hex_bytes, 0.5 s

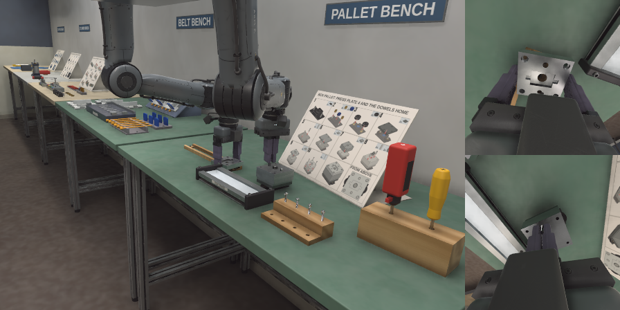R 126 321 1049, 0 100 0, 94 0 35, 7. L -4 379 1185, 0 100 0, -71 0 -71, 80. Base. Camera 408, 1 29 96, 100 -4 0

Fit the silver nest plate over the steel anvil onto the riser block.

7F47F48D7800800800FFF80080080080080080041B800800800
